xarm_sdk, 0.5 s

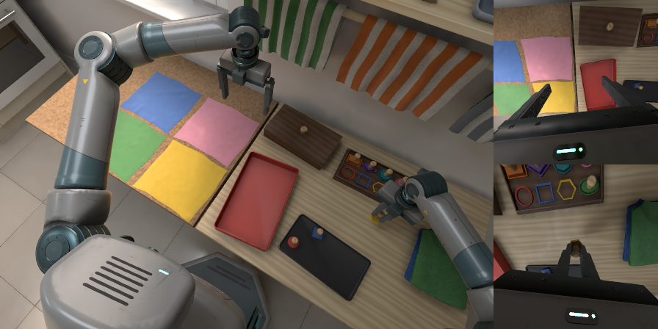R 562 -413 876, -1 1 -100, -35 -94 -1, 21. L 633 117 1095, 0 0 -100, 0 -100 0, 128. Base. Camera 151 -128 1779, 39 19 -90, 44 -90 -1
right.set_servo_cartesian([562.2, -413.1, 876.2, -179.5, 0.7, -20.5])
right.set_gripper_position(137)
left.set_servo_cartesian([633.2, 117.0, 1095.3, -179.9, 0.1, 0.1])
left.set_gripper_position(850)
base.move(0.0, 0.0, 0.0)

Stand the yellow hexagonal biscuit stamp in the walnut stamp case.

right.set_servo_cartesian([685.5, -416.9, 873.5, -179.6, 0.0, -22.2])
right.set_gripper_position(107)
left.set_servo_cartesian([633.3, 117.1, 1095.1, -179.9, 0.0, 0.1])
base.move(-0.1, 0.1, 0.0)
